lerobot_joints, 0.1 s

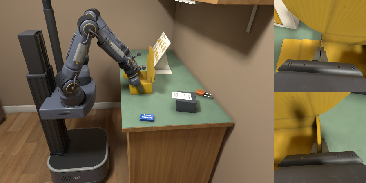R joints -34 33 -21 113 -49 20 58, 508 -112 31, 48 0 -88, 0 -100 0, 9. L joints -49 37 -39 113 -40 10 54, 527 107 46, 58 0 -82, 1 -100 0, 2. Torso joints 425. Base. Camera 356 -1161 626, 10 86 -50, 99 -10 2
{"right_j1.pos": -34.3, "right_j2.pos": 32.6, "right_j3.pos": -20.8, "right_j4.pos": 113.1, "right_j5.pos": -49.1, "right_j6.pos": 19.9, "right_j7.pos": 57.8, "right_grip.pos": 8, "left_j1.pos": -49.3, "left_j2.pos": 37.3, "left_j3.pos": -39.3, "left_j4.pos": 113.5, "left_j5.pos": -39.6, "left_j6.pos": 9.6, "left_j7.pos": 53.7, "left_grip.pos": 2, "t1.pos": 425.4, "forward.pos": 0.0, "left.pos": 0.0, "turn_left.pos": 0.0}

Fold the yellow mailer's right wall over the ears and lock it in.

{"right_j1.pos": -34.2, "right_j2.pos": 34.2, "right_j3.pos": -21.5, "right_j4.pos": 113.2, "right_j5.pos": -49.5, "right_j6.pos": 18.3, "right_j7.pos": 58.4, "right_grip.pos": 7, "left_j1.pos": -48.0, "left_j2.pos": 37.4, "left_j3.pos": -37.9, "left_j4.pos": 112.8, "left_j5.pos": -39.3, "left_j6.pos": 10.4, "left_j7.pos": 53.2, "left_grip.pos": 0, "t1.pos": 425.1, "forward.pos": -0.1, "left.pos": -0.1, "turn_left.pos": 0.0}
